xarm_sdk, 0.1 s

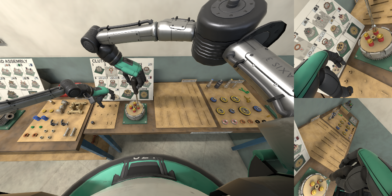R 429 35 278, 0 -1 -100, -2 -100 1, 24, tips 15 27 124, 21 65 125, 4 66 125, -13 61 122, -28 62 109. L 446 216 114, -2 0 -100, -80 60 1, 60, tips 15 -9 124, 23 -84 126, 6 -84 125, -10 -41 66, -21 -39 59. Base. Head -3 51. Camera 79 -4 596, 62 -3 -78, -5 -100 0
right.set_servo_cartesian([429.3, 34.9, 278.4, 179.6, 0.1, -1.1])
right.set_gripper_position(215)
right.move_thumb(14.8, 26.5, 124.2)
right.move_index(21.5, 65.4, 125.4)
right.move_middle(3.6, 66.1, 125.4)
right.move_ring(-12.6, 60.9, 122.0)
right.move_little(-27.8, 62.5, 109.0)
left.set_servo_cartesian([445.8, 215.9, 113.6, 179.4, -0.7, -126.9])
left.set_gripper_position(531)
left.move_thumb(14.9, -9.2, 124.4)
left.move_index(23.2, -84.3, 125.8)
left.move_middle(6.4, -84.1, 125.0)
left.move_ring(-9.6, -40.5, 65.6)
left.move_little(-21.5, -38.6, 59.4)
base.move(0.0, 0.0, 0.0)
head.move(-2.9, 50.9)

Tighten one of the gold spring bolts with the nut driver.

right.set_servo_cartesian([428.3, 32.1, 279.1, 179.6, 0.2, -1.1])
right.set_gripper_position(82)
right.move_thumb(14.8, 30.5, 123.2)
right.move_index(21.5, 63.4, 124.4)
right.move_middle(3.6, 65.1, 124.4)
right.move_ring(-12.6, 60.8, 122.0)
left.set_servo_cartesian([446.0, 216.0, 113.5, 179.4, -0.7, -126.8])
left.set_gripper_position(532)
left.move_thumb(15.0, -8.8, 124.3)
left.move_index(23.2, -84.4, 125.7)
left.move_middle(6.4, -83.9, 125.1)
left.move_ring(-9.6, -40.3, 65.8)
left.move_little(-21.4, -39.1, 59.2)
base.move(0.1, 0.1, 0.0)
head.move(-3.0, 50.8)
